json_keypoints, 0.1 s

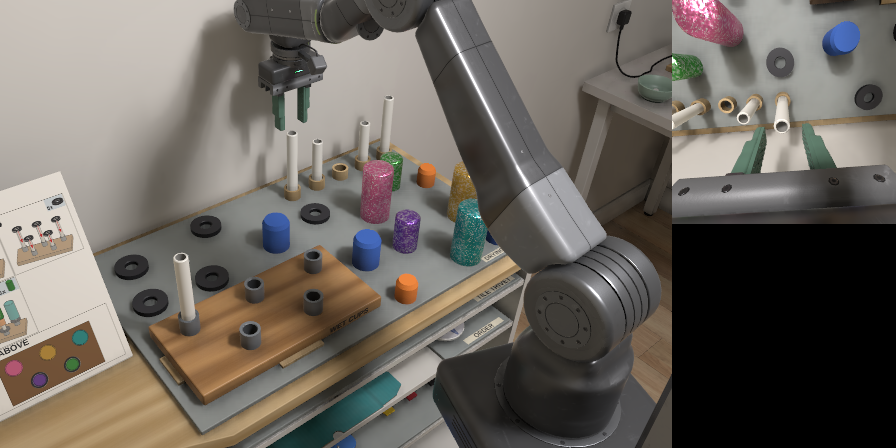R 705 189 189, 0 0 -100, -35 94 0, 41. Base. Camera -401 497 839, 74 -27 -62, -32 -95 3
{"arm": {"points": [705.0, 189.5, 309.2, 715.4, 160.9, 189.2, 694.3, 218.0, 189.2]}, "base": [0.0, 0.0, 0.000]}

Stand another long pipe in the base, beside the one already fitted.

{"arm": {"points": [707.4, 187.5, 308.7, 718.2, 158.6, 188.8, 697.1, 215.8, 188.6]}, "base": [0.1, -0.2, 0.000]}
